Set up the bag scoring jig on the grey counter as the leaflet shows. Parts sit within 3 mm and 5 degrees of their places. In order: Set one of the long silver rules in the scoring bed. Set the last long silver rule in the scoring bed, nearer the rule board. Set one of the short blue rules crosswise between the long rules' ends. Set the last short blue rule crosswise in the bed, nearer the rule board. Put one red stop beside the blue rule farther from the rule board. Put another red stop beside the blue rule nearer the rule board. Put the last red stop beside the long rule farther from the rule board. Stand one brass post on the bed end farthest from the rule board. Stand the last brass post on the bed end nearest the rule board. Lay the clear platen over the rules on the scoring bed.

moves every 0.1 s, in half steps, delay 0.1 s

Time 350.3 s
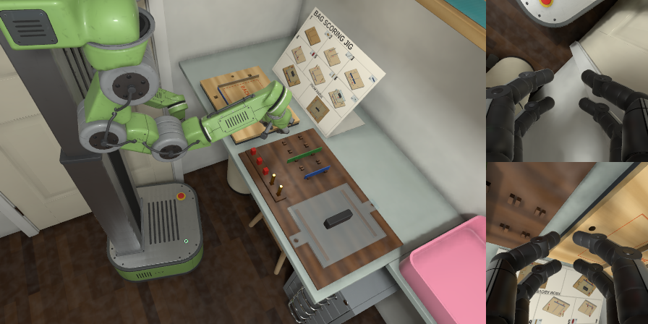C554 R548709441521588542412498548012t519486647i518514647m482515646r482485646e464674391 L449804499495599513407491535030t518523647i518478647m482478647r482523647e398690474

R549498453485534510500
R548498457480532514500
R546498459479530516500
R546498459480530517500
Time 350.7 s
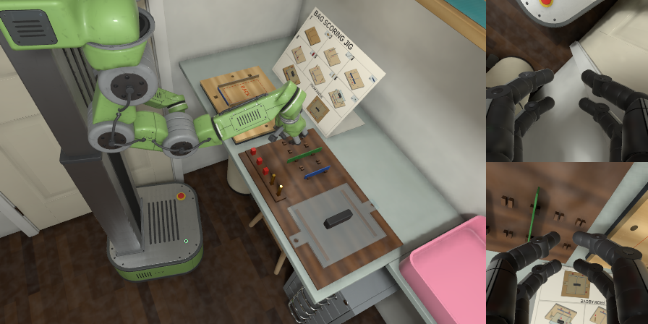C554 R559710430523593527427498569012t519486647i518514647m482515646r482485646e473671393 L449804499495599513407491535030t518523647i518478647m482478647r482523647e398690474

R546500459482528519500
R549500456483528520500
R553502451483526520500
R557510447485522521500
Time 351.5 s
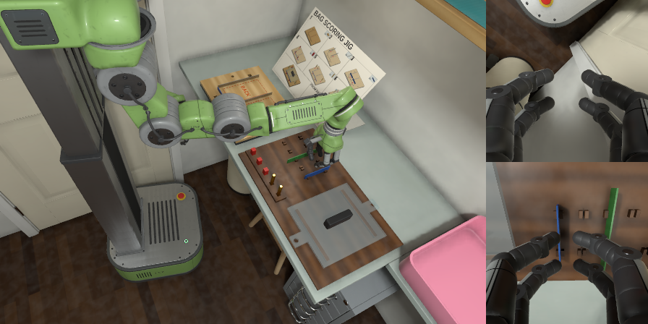C554 R580714410499600501455499589012t519486647i518514647m482515646r482485646e505655396 L450804499495599513407491535030t518523647i518478647m482478647r482523647e398690474

R501524496
R497512500
hold
R499500501
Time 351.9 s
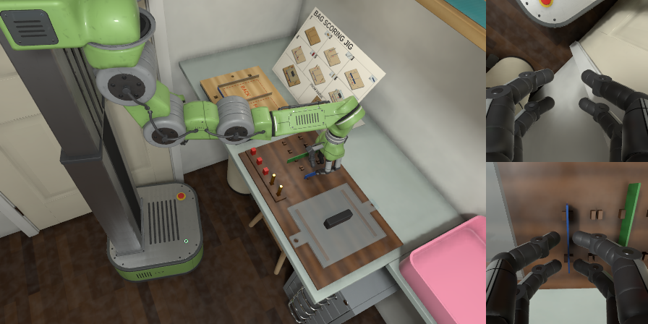C554 R582719408499600500456500590012t519486647i518514647m482515646r482485646e506657396 L449804499495599513407491535030t518523647i518478647m482478647r482523647e398690474

hold
hold
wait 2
R496498501
hold
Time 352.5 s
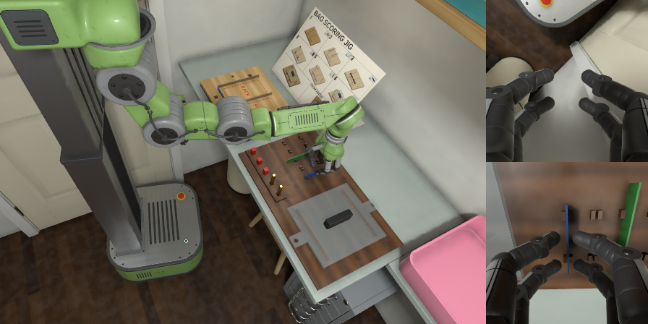C554 R582719408500600500456500590012t519486647i518514647m482515646r482485646e506657396 L449804499495599513407491535030t518523647i518478647m482478647r482523647e398690474

hold
hold
R499506501
R499514501
R499522501
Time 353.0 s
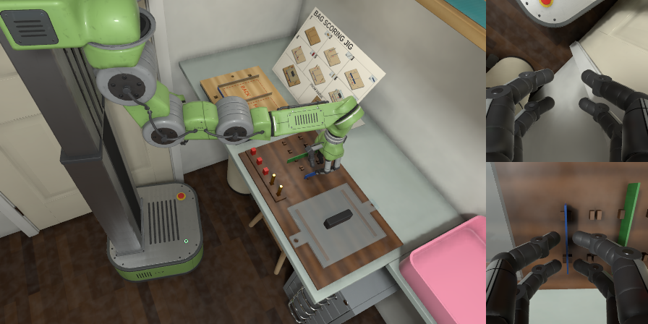C554 R582720408500600500456500590012t519486647i518514647m482515646r482485646e506657396 L449804499495599513407491535030t518523647i518478647m482478647r482523647e398690474

R497524500t500503500i500497500m500498500r500502500
R497522500t500505500i500495500m500495500r500504500
R499514499t500505500i500495500
R500504500t500505500i500495500m500495500r500504500
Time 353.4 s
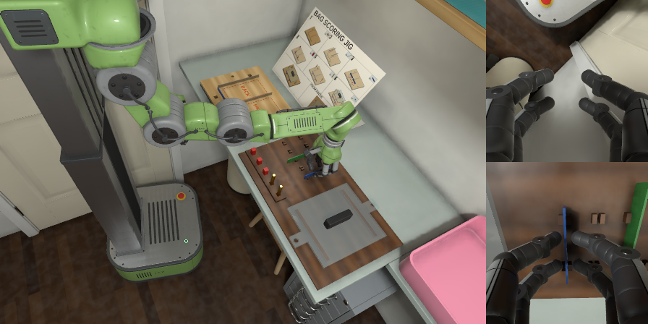C554 R582724409500600500456500590010t519487647i518513647m482514646r482486646e506659396 L449804499495599513407491535030t518523647i518478647m482478647r482523647e398690474

R497500500t500505500i500495500m500495500r500504500
Rt500505500i500495500m500495500r500504500
Rt500499500i500499500m500495500r500504501
Rt500502499i500497499m500498499r500502500
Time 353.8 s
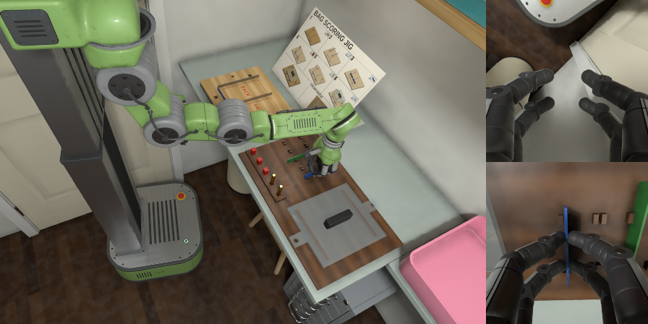C554 R582725409500600500456500590000t519493647i518508648m482508647r482491646e506660396 L449804499495599513407491535030t518523647i518478647m482478647r482523647e398690474

Rt500511495i500485493m500487493r500512494
Rt500520490i500474485m500476486r500524486
Rt500525485i500466478m500468479r500531479
R499492499i500467478
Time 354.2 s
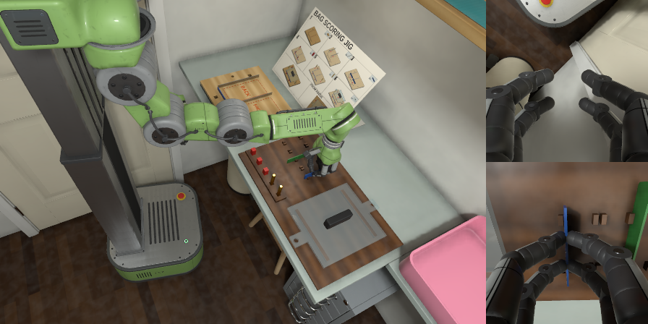C554 R582726409500600500456500590000t519493647i518506647m482506646r482493646e506660396 L449804499495599513407491535030t518523647i518478647m482478647r482523647e398690474

R497480500r500530481
R493466504500498500500t500523486
R486452511500496500500
R471448522500490500500
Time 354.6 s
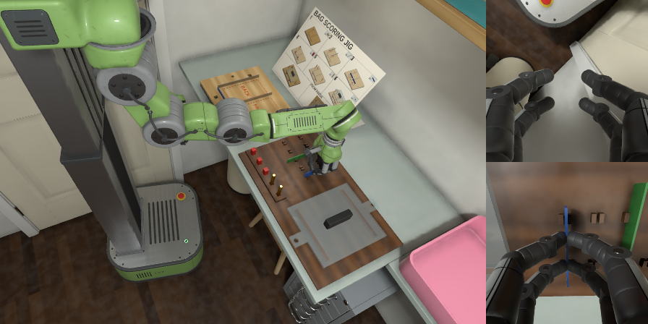C554 R581722409500600500455500589000t519494646i518506647m482506646r482494646e505658396 L449804499495599513407491535030t518523647i518478647m482478647r482523647e398690474

R452456534500482500500
R442468542500474500500
R440478544499466501500
R442486544500462503500
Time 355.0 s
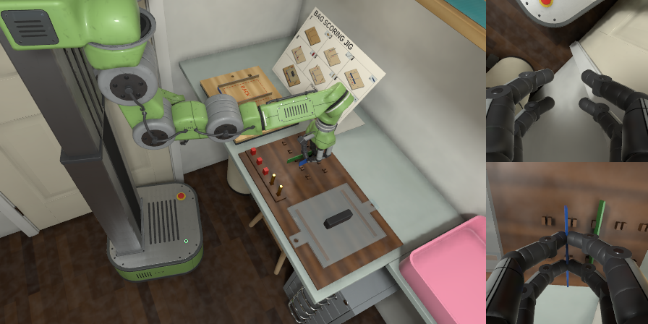C554 R575714414501600500447500585000t519494646i518506647m482506646r482494646e497658398 L449804499495599513407491535030t518523647i518478647m482478647r482523647e398690474

R445492542500460503500
R445496542500460503500
R445498542501460501500
R445498542501462501500
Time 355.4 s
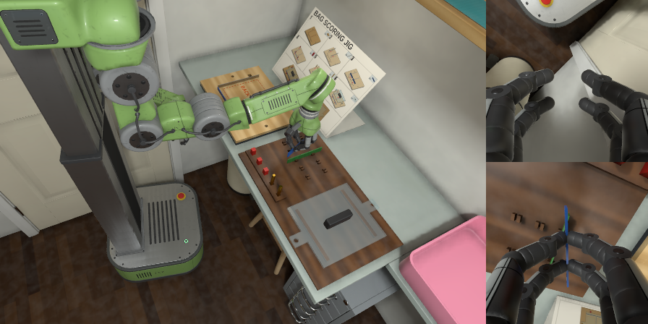C554 R561711424500600499423501564000t519494646i518506647m482506646r482494646e489660400 L449804499495599513407491535030t518523647i518478647m482478647r482523647e398690474

R444498540500462500500
R444500540500462500500
R444500540500462503500
R445500542500462503500e475514506 Le500498500
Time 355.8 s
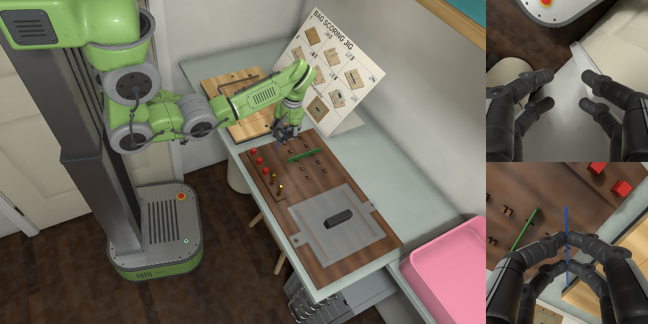C554 R550711433501600500408501540000t519494646i518506647m482506646r482494646e480662401 L449804499495599513407491535030t518523647i518478647m482478647r482523647e398690474

R447500540501462501500
R447500540501462501500
R447498540500462500500
R445500542499462501500
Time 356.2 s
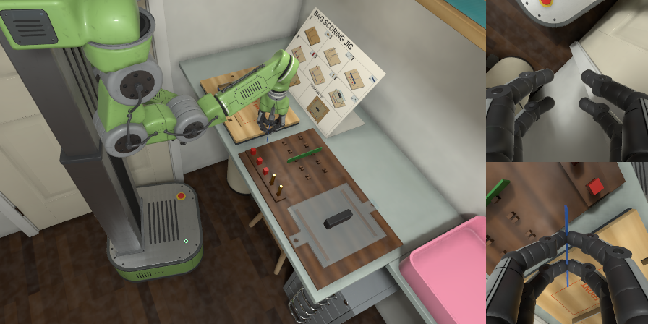C554 R538711442500600500401500512000t519494646i518506647m482506646r482494646e474665402 L449804499495599513407491535030t518523647i518478647m482478647r482523647e398690474

R444502540500462503500
R447502540501462501500
R447502540501462501500
R442506544500462500500
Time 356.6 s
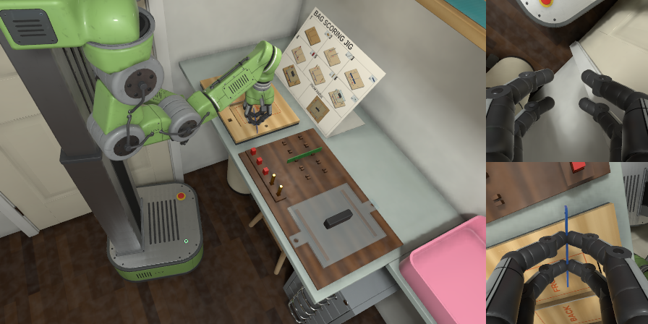C554 R527711451500600500401500484000t519494646i518506647m482506646r482494646e469666403 L449804499495599513407491535030t518523647i518478647m482478647r482523647e398690474

R435510549500464500500
R437520547501472501500
R448528539501484501500
R465530524501492501500
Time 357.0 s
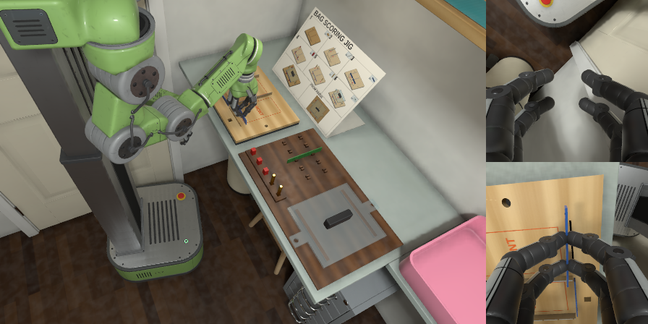C554 R515713460501600500408500461000t519494646i518506647m482506646r482494646e465668404 L449804499495599513407491535030t518523647i518478647m482478647r482523647e398690474

R485526510
R496516501
R499506499
R499502499500500500500
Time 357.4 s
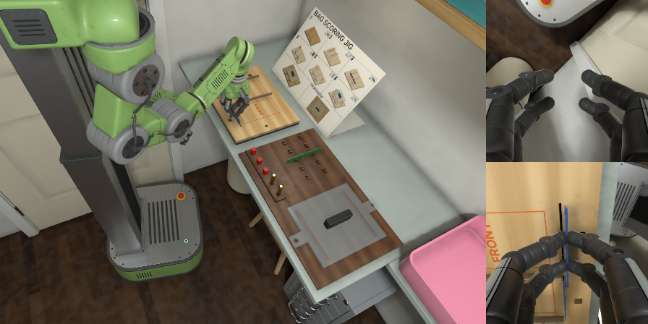C554 R509719465500600500410500456000t519494646i518506647m482506646r482494646e463671405 L449804499495599513407491535030t518523647i518478647m482478647r482523647e398690474

hold
hold
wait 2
R501500499
hold
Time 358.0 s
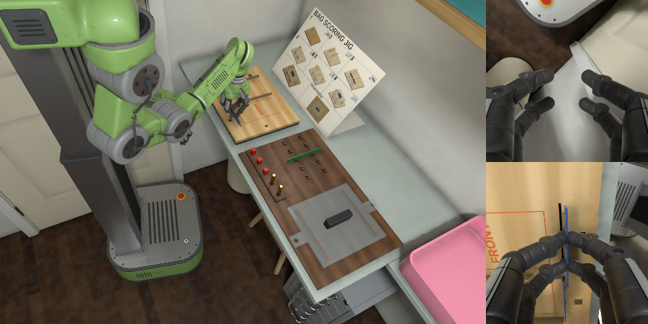C554 R509720465500600500410500456000t519494646i518506647m482506646r482494646e463671405 L449804499495599513407491535030t518523647i518478647m482478647r482523647e398690474

R500498497
hold
Rt500523487i500467478m500470481
hold
R503500500500500503500
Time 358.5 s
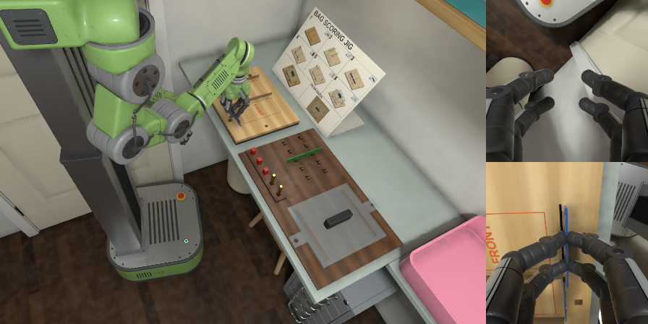C554 R509720465500600500410500456000t519494646i518506647m482506646r482494646e463671405 L449804499495599513407491535030t518523647i518478647m482478647r482523647e399690474

R506502503497498506500
R506502503497498506500
R507502501497498506500
R504504501
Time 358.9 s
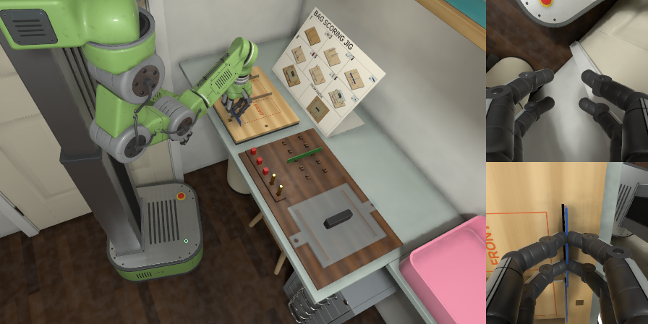C554 R510720465496600498411496455000t519494646i518506647m482506646r482494646e465670406 L449804499495599513407491535030t518523647i518478647m482478647r482523647e398690474

R500508500
R499510499
R499508499
R499508499
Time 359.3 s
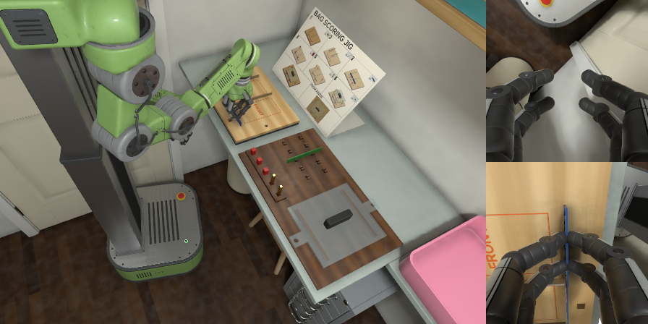C554 R511722465495600498411495455000t519494646i518506647m482506646r482494646e466670407 L449804499495599513407491535030t518523647i518478647m482478647r482523647e398690474

R499508499
hold
hold
R499500499
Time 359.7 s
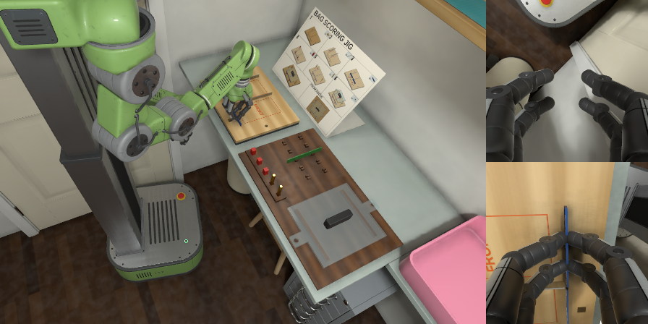C554 R511724465495600498411495455000t519494646i518506647m482506646r482494646e466671407 L449804499495599513407491535030t518523647i518478647m482478647r482523647e399690474

hold
Rt500518490i500474484m500477487r500523486
Rt500506497i500490495m500491496r500509496
R499500499t500499500i500501500m500501500r500499500
Rt500499500i500501500m500501500r500499500
Rt500499500i500501500m500501500r500499500
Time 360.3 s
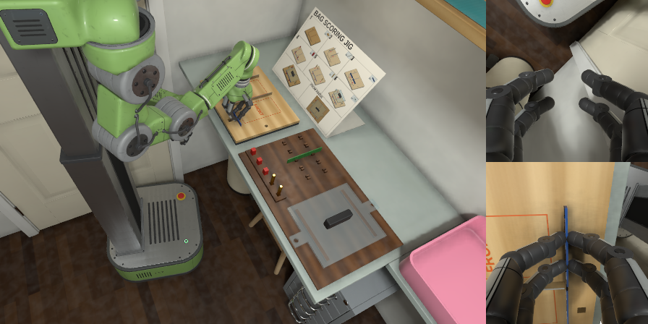C554 R511724465495600498411495455000t519492647i518508647m482508646r482492646e466671407 L449804499495599513407491535030t518523647i518478647m482478647r482523647e399690474

Rt500498500i500502500m500502500r500499500
R500494497t500495499i500506499m500505499r500495499
R500484497t500494500m500506500r500494500
R500476497500502500500m500504500
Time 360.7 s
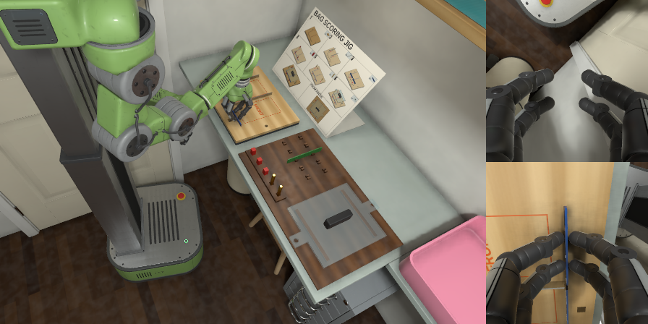C554 R511723465495600498411495455007t519489646i518512647m482511646r482489646e466671407 L449804499495599513407491535030t518523647i518478647m482478647r482523647e398690474

R503466494501506499500t500498500r500498501
R506460489504512499500t500497500i500503501m500503501r500497501
R507464482508520497500t500496500i500504500m500505500r500496500
R510472476510526496500
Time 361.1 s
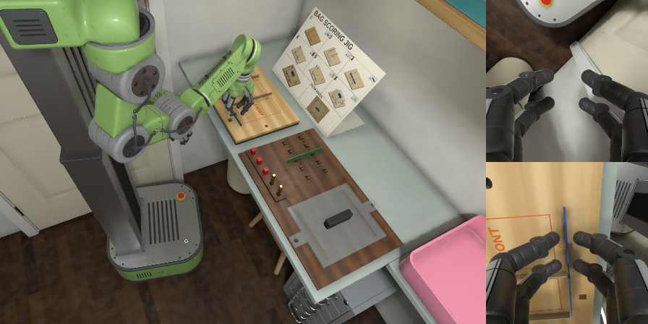C554 R512716464496600501408497461015t519484647i518515647m482515647r482485647e466668406 L449804499495599513407491535030t518523647i518478647m482478647r482523647e399690474

R512482473513532496500
R512488473513534496500
R511490474511534494500
R512492476511534494500
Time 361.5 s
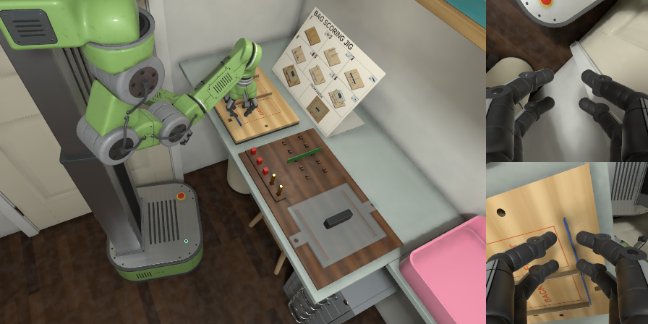C554 R515712459501599510401503483020t519482647i518518646m482518646r482482646e462668400 L449804499495599513407491535030t518523647i518478647m482478647r482523647e399690474

R514494474514532494500
R512494473514534494500
R511496472511534494500
R511496472511534494500
